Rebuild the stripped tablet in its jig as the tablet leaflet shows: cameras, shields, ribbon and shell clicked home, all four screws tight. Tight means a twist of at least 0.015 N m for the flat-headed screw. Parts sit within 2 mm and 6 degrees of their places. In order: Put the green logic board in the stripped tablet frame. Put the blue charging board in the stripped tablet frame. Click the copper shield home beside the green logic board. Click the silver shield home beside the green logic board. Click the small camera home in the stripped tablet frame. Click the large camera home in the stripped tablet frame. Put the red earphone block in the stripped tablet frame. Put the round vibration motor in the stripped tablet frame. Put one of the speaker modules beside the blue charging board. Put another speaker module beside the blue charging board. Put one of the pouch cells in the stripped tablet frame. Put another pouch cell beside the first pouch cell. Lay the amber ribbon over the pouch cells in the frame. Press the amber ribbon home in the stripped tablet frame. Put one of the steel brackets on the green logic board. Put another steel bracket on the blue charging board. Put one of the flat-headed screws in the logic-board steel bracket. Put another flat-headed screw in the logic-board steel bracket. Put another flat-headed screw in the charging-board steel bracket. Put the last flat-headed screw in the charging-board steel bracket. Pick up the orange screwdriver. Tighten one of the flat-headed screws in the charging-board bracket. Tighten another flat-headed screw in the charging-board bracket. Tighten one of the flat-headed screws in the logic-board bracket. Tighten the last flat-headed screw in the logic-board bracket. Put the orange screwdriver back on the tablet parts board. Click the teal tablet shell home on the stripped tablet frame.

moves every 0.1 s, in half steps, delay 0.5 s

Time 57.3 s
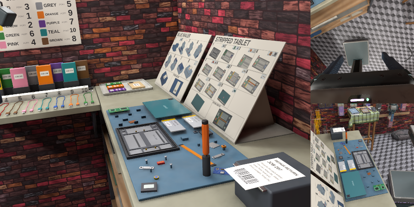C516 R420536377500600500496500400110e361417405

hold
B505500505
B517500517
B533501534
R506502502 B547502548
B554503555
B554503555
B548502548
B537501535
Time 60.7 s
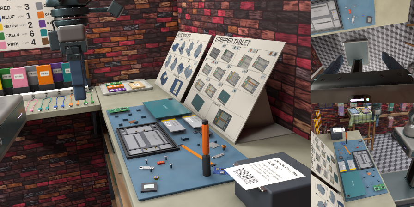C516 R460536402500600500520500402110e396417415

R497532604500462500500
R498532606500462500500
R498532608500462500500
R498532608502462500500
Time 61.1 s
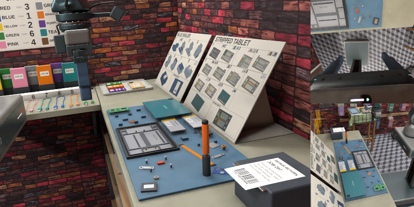C516 R460540414500600500533500405101e398417417

R498532606502464500500
R496532606502464500500
R497532604502464498500
R498528592500468498500
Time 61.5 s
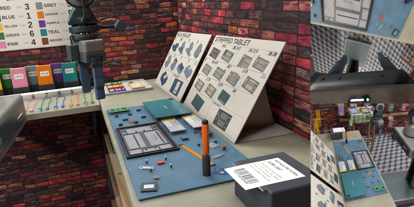C516 R459547437500600499557500418088e405419422

R499522576500474500500
R499516552502482500500
R499510530502488500500
R499504514
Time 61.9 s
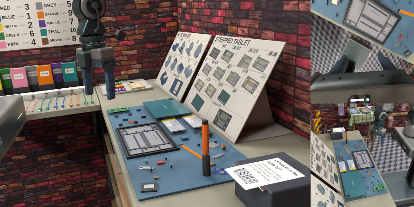C516 R459554460500600500577500436088e415423431

hold
hold
hold
hold
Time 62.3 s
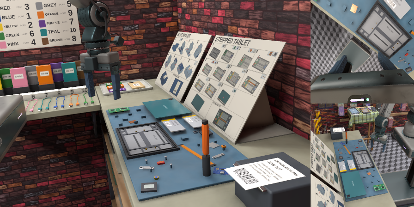C516 R458558471500600500585500448088e419426436

R501504514500496500500
R501510532500490500500
R501518560500482500500
R501526582500472500500
R501530597500466500500
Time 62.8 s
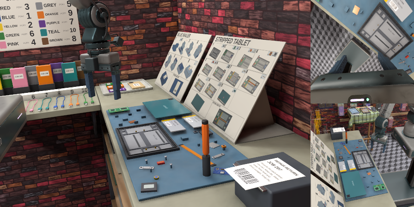C516 R458558472500600500586500449088e420427437

R501532600500464500500
R499532602500464500500
R499532602500464500500
R501532602500466498500
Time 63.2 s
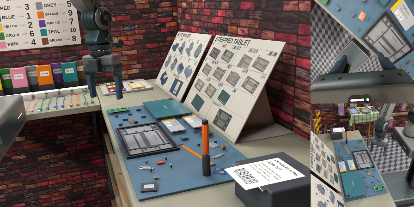C516 R458561484500600500592500460088e424431444

R501532604502466498500
R501532604502464500500
R501534599500464500500
R501536580500470500500
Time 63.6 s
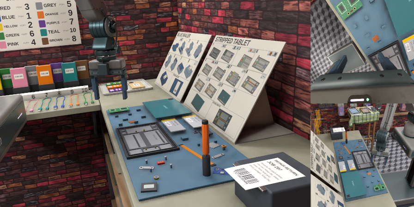C516 R458569505499600499599501486088e431441457

R501538560502476500500
R501534532502482500500
R501526512502490498500
R500514502502496498500
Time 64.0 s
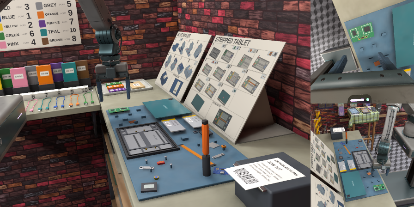C516 R459576527499600499599501512088e436454469

hold
R500500498
R500498500500500500500
hold
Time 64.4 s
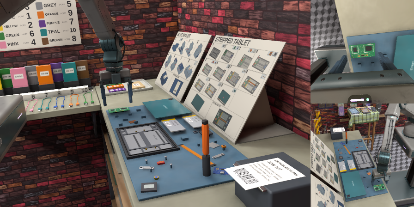C516 R459583536500600500597500525088e438462475

R500502500
R502512498
R502522498
R502522498
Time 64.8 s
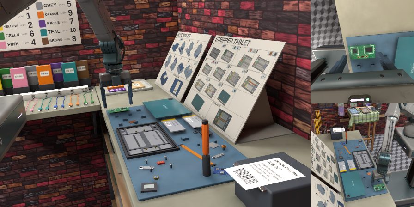C516 R459584535500600500597500526088e438462475

R500516498498500500500
R500508500
R500506500
hold
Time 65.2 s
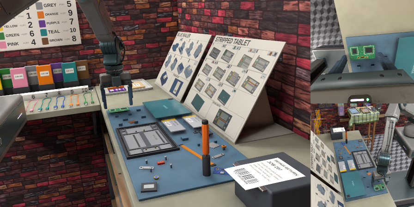C516 R459586535500600500597500526088e438464476

hold
R500498500500500500497
R500498500500500500496
hold
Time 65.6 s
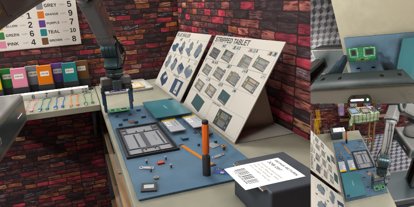C516 R459588535500600499597500526088e439466477

R500500500500500500497
hold
R500500500500500500497
hold
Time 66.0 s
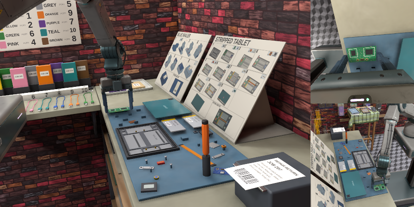C516 R459588535500600499597500526084e439466477

hold
hold
hold
R500486498
R501470494
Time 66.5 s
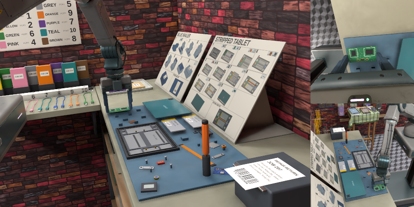C516 R459588535500600499597500526080e439466477

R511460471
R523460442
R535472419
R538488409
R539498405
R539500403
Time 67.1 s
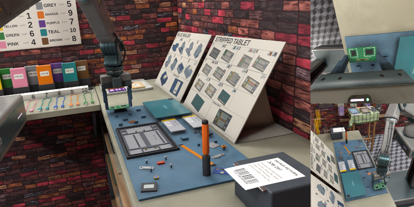C516 R459584534500600499597500526080e438464476

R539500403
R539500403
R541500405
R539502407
